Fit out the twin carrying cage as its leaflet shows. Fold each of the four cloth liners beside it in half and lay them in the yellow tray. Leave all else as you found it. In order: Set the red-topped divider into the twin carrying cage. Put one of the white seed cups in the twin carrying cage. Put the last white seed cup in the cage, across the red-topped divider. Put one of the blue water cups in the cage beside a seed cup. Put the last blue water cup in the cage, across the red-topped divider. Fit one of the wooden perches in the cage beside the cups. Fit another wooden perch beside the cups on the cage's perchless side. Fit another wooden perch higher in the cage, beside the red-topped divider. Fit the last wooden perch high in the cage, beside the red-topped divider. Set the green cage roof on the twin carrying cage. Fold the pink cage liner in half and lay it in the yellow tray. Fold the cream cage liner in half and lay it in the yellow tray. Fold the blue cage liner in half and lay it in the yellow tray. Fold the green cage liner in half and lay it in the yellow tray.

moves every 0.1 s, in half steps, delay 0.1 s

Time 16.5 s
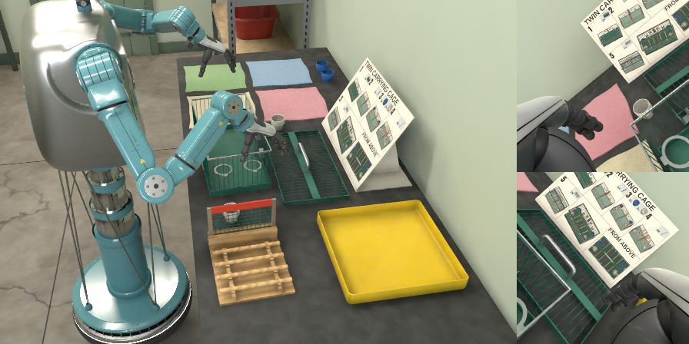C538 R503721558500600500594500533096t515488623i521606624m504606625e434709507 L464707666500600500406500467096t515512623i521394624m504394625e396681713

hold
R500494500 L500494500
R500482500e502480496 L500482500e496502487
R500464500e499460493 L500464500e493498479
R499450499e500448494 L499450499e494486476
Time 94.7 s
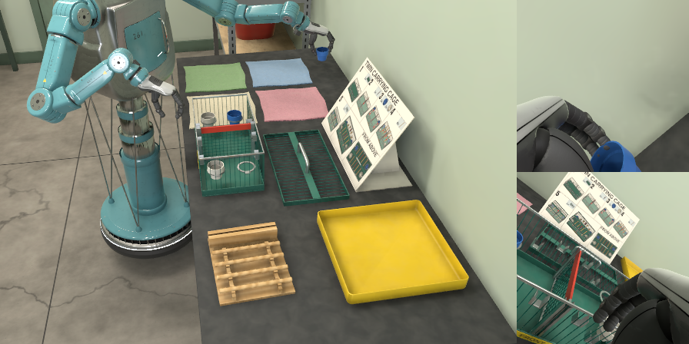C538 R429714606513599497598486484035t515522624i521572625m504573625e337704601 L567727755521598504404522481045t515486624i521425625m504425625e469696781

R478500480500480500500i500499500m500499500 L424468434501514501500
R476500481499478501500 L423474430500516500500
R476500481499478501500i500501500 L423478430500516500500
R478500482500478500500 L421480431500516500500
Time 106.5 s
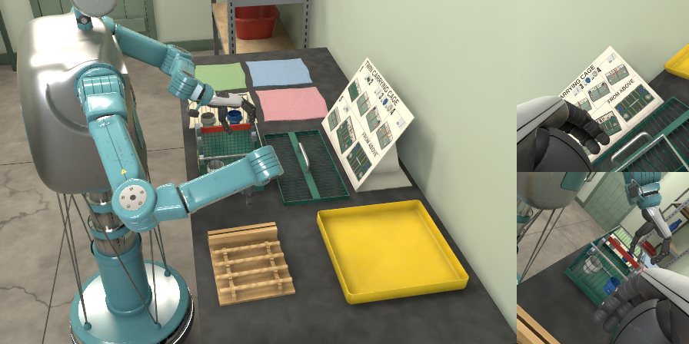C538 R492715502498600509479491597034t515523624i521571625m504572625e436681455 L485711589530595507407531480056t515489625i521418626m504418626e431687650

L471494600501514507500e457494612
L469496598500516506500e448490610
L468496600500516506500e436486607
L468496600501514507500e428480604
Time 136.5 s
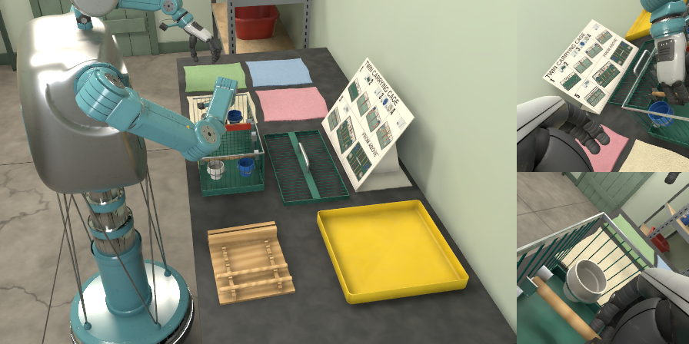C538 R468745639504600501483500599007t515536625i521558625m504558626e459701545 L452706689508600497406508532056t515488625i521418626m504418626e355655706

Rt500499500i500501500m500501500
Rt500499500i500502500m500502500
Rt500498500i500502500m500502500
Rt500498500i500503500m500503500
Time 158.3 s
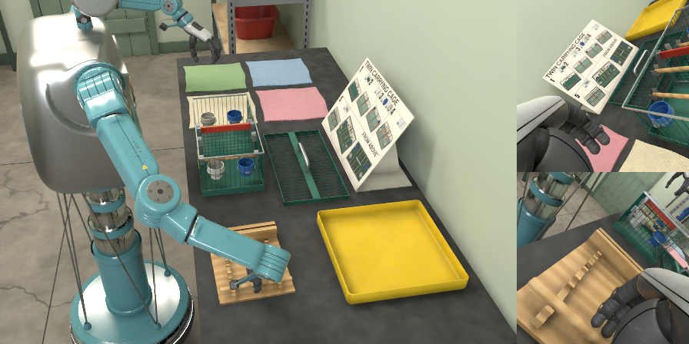C538 R497758468499600505480495598023t515528624i521566625m504566626e445684461 L452706689508600497406508532056t515488625i521418626m504418626e355655706

R500500500t500506500i500495500m500494500
hold
Ri500495500m500494500
Rt500505500i500495500m500494500
Rt500504500i500495500m500494500
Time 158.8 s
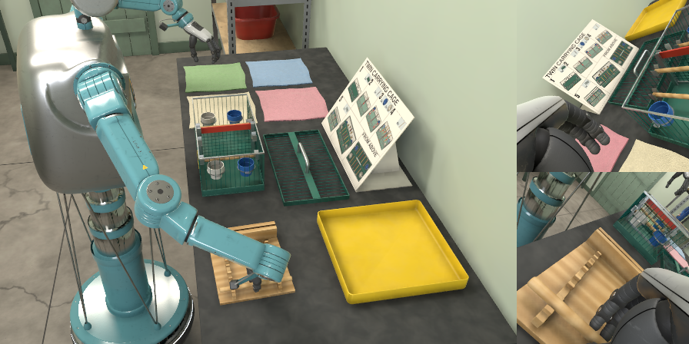C538 R497758468499600505480495598012t515533624i521561625m504560626e445684461 L452706689508600497406508532056t515488625i521418626m504418626e355655706

Rt500500499i500495500m501499499
R500500500t500504498i500498499m501497498
Rt501512496i499495497m501495497
Rt502519494i499491496m500493497
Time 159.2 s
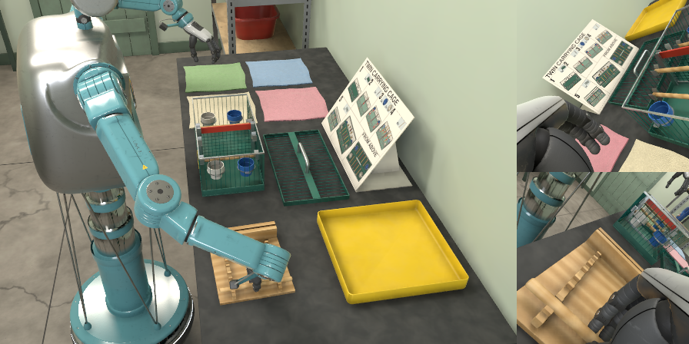C538 R497758468499600505480495598009t515534624i521557625m504557625e445684461 L452706689508600497406508532056t515488625i521418626m504418626e355655706

Rt502519494i499490496m500493497
Ri500489496
hold
hold
hold
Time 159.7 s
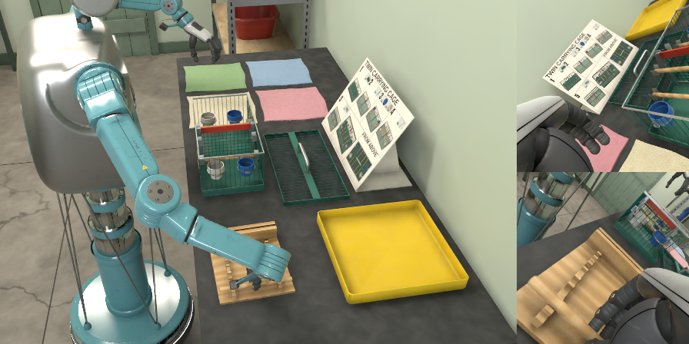C538 R497758468499600505480495598007t515536624i522557625m504557625e445684461 L452706689508600497406508532056t515488625i521418626m504418626e355655706

hold
Re497510503
Re494516506
Re494520508
Re496518510
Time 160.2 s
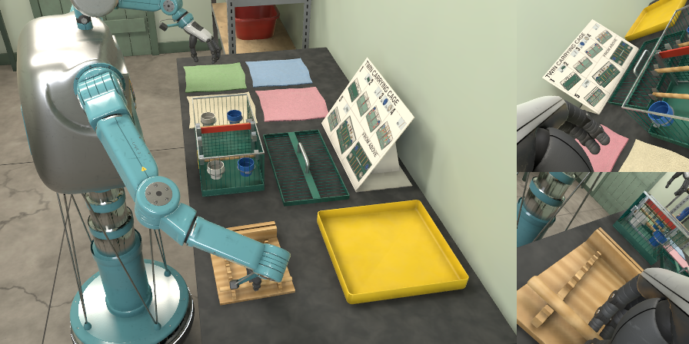C538 R497758468499600505480495598007t515536624i522557625m504557625e444686462 L452706689508600497406508532056t515488625i521418626m504418626e355655706

R500492500
R500482500
R500464503
R500446506
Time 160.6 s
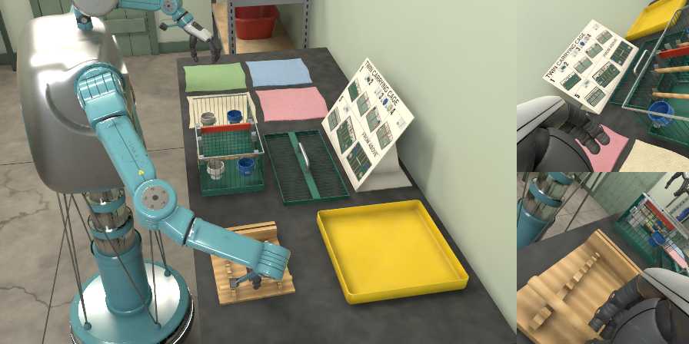C538 R497755468499600505480495598007t515536624i522557625m504557625e442686461 L452706689508600497406508532056t515488625i521418626m504418626e355655706

R500424511
R498408516
R498402521
R498402527
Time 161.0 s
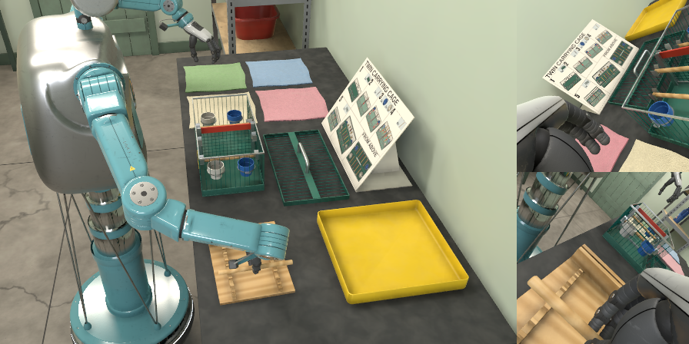C538 R497739471499600504480496598006t515536624i522557625m504557625e438677454 L452706689508600497406508532056t515488625i521418626m504418626e355655706

R496410542503500500500
R491422561506502500500
R487444579507502502500
R484466590507500502500e491518503
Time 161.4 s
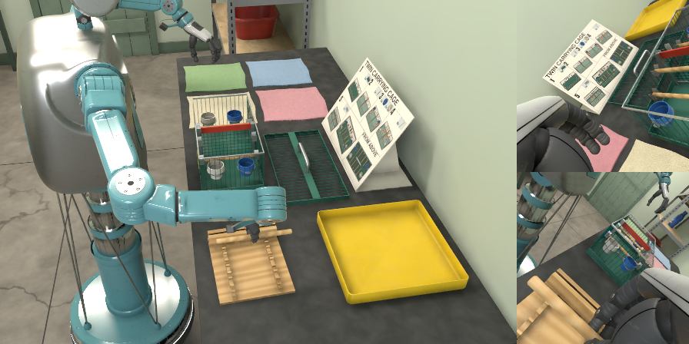C538 R496723479500600506480494598006t515536624i522557625m504557625e435671451 L452706689508600497406508532056t515488625i521418626m504418626e355655706

R485484597507500502500e496528507
R485494600510502502500e500526508
R483500601510502502500
R483502601508502500500
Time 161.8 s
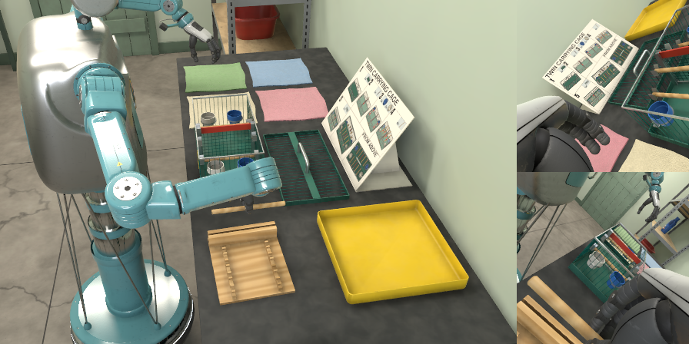C538 R492718502498599511481489598006t515536624i522557625m504557625e435676452 L452706689508600497406508532056t515488625i521418626m504418626e355655706

R483502601508502500500
R483500601510500502500
R485500600508500500500
R485502600508502500500
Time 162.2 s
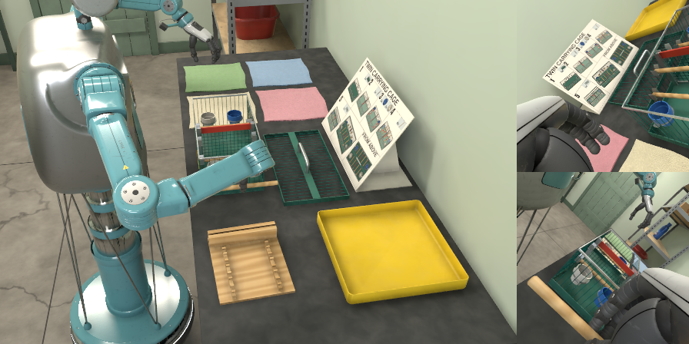C538 R488718520498599516482484597006t515536624i522557625m504557625e437679454 L452706689508600497406508532056t515488625i521418626m504418626e355655706

R483502601507502502500
R483500601508500503500
R485500603508500500500
R483500601508502500500
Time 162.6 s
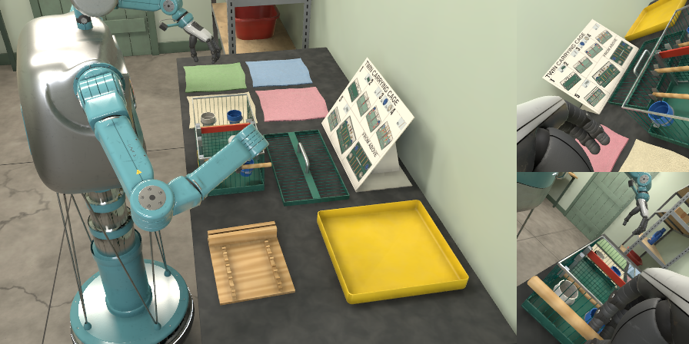C538 R485718542496598520483479596006t515536624i522557625m504557625e443687462 L452706689508600497406508532056t515488625i521418626m504418626e355655706

R483500601508502500500
R485500600508502500500
R483500601508502500500
R482500600507500502500
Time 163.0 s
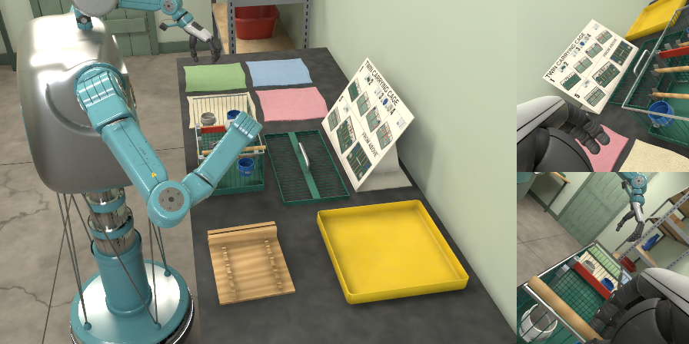C538 R481718566496596526484473595006t515536624i522557625m504557625e450699478 L452706689508600497406508532056t515488625i521418626m504418626e355655706

R482500600507500502500
R485500600508502500500
R485498600508502500500
R483500599508502500500
